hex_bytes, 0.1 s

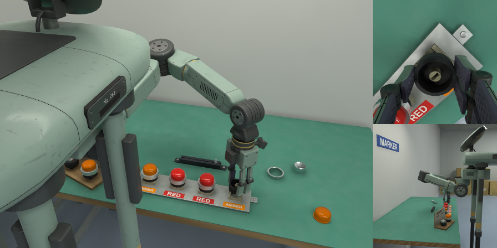R 161 658 727, -1 100 0, 48 1 -88, 47. Base. Camera 716, 0 52 85, 100 -1 0

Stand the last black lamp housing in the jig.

7F47FF83F800800800AC3800800800
